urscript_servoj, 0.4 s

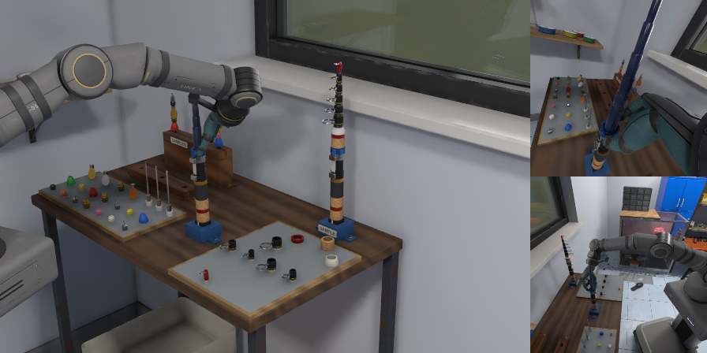R joints 21 63 -19 49 64 78 -64, 593 -138 204, -19 42 -89, 91 41 0, 14, tips 13 20 104, 13 56 105, 6 36 60. Torso joints 563. Base. Camera -677 -905 748, 83 41 -38, 43 -90 -2
servoj([0.3693, 1.0951, -0.3376, 0.8492, 1.1244, 1.3650, -1.1217])
rq_move(211)
set_thumb([0.013, 0.020, 0.104])
set_index([0.013, 0.056, 0.105])
set_middle([0.006, 0.036, 0.060])
set_torso([0.563])
set_base([0.000, 0.000, 0.0000])

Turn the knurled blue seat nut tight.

servoj([0.1283, 0.6535, -0.4048, 1.6562, 1.4386, 0.6129, -0.9744])
rq_move(254)
set_thumb([0.014, 0.034, 0.101])
set_index([0.015, 0.043, 0.102])
set_middle([0.006, 0.036, 0.056])
set_base([0.000, 0.000, 0.0001])
